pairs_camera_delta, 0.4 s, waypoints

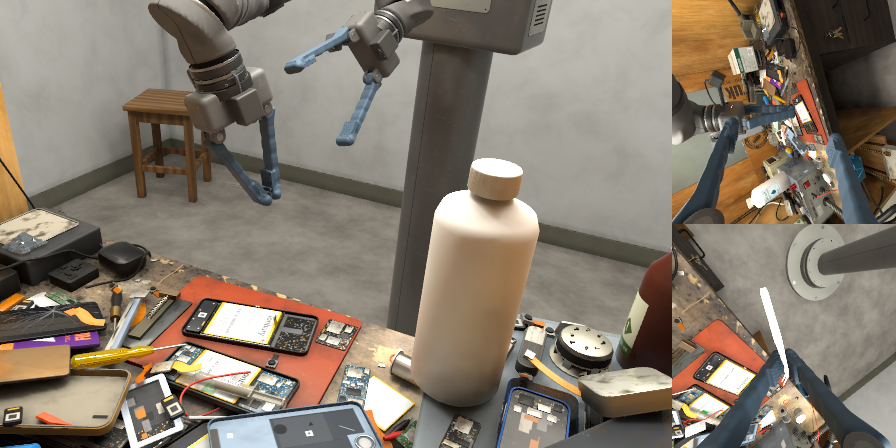R -96 -42 761, 25 80 54, 70 -54 47, 0. L -21 -178 826, -54 74 -40, 53 67 53, 124. Camera 455, 6 -88 -47

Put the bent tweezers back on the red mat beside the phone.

R: position x=+6 y=+59 z=-18 rotation rx=-14.7 ry=-27.9 rz=-3.1 | L: position x=+0 y=+0 z=+0 grip=+1
